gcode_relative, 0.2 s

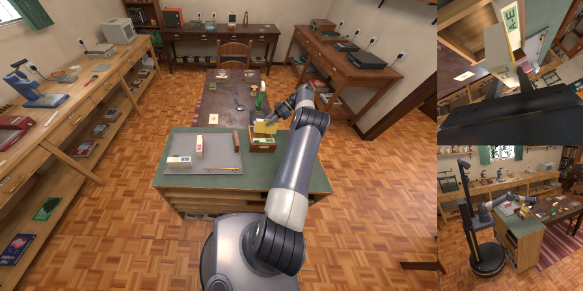R 640 -106 1037, -18 68 -71, -97 -1 23, 33. Base. Head 1 51. Camera 18 154 1598, 62 1 -78, 2 -100 0

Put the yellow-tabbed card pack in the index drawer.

G91 G1 X-0.4 Y0.5 Z-2.1 A0.0 B0.0 C0.0 S25.2
